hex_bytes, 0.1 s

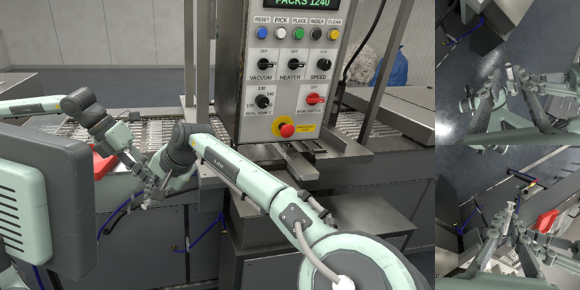R -142 410 511, -43 84 34, -80 -53 30, 11. L -155 388 548, 59 81 -2, 72 -54 -44, 27. Camera 1446, 2 46 89, 100 -4 0

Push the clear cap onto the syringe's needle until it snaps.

800800800800800800FFF88773A7B98497948B8D63
